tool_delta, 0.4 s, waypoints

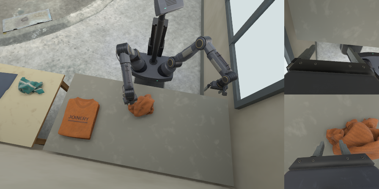R -56 1138 388, 0 100 0, 93 0 37, 50. L 611 995 450, 0 100 0, -99 0 16, 110. Base. Camera 2069, 4 92 38, 100 -4 0

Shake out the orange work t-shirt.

R494506517500499470500 L500499500500500500500 B500501500
